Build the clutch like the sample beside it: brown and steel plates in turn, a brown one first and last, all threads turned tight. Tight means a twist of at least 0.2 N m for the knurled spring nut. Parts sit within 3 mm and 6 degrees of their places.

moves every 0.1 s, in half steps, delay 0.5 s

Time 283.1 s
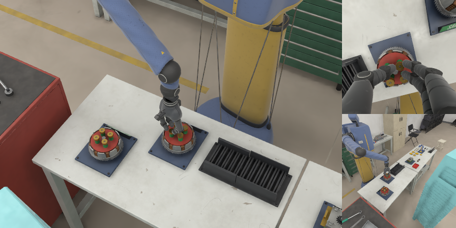C552 R485906544500600500437500577014t500481677i515518678m485517678e423755605

R504504501500504500500t500505498i500496498m500496499
R503508500500516500500t500512495i500491496m500491497e501516498
R503514500500534500500t500519491i500486494m500485494e495526503
R503518497500564500500t500513494i500488496m500488495e487544510
R498522499500592500500t500508497i500497500m500491497e482558516
R497520500500604500500t500506498m500491497
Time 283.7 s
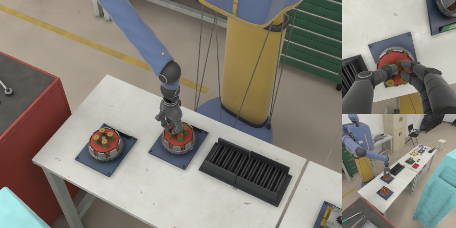C552 R486907544500600500436500577006t500485675i515514677m485515677e423756605

R495520503502604501500t500504499i500501502m500494498
R496520505502602501500t500503499i500502502m500495498
R496520505502602501500e489558517
R498520506502602501500t500502499e487552518
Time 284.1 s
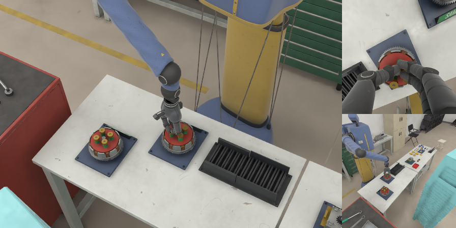C552 R486908544500600500458500591000t500492673i515505673m485513677e422760606

R499520507503602500500t500502500e492556516
R500518510503602500500e488554521
R501518511503602500500t500503500e491556521
R503518513503602500500e492554519
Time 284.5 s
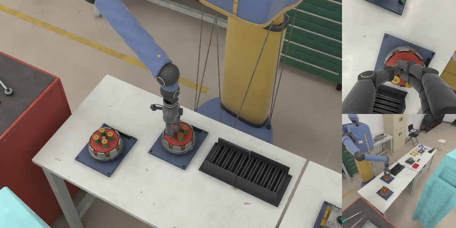C552 R485908543500600499533500595000t500493673i515504672m485511676e418770610

R505518512501602498500e492550519
R508518515501600498500t500502500
R510518516503598500500i500504503
R513518513503598500500t500502500m500500501
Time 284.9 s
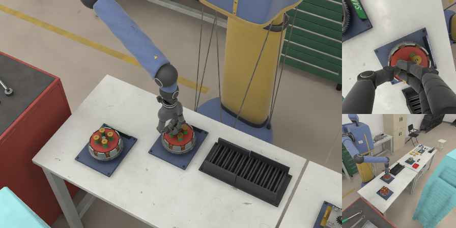C552 R484909543500600499589500547000t500493672i515504672m485508675e416778614

R514518511501598498500e500548516
R515518510501598498500e500544516
R516518508501584498500t500501500e503542513
R516518506500550497500t500501501i500505504m500501500e502534510
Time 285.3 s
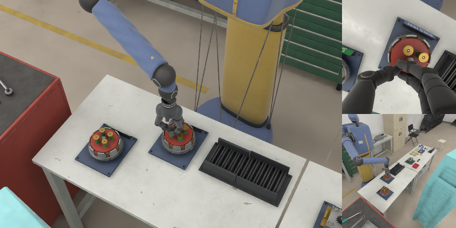C552 R483909543500600499599500483000t500493672i515503672m485508675e414786617

R517518504498518499500
hold
hold
R516500503t500500501e498492499
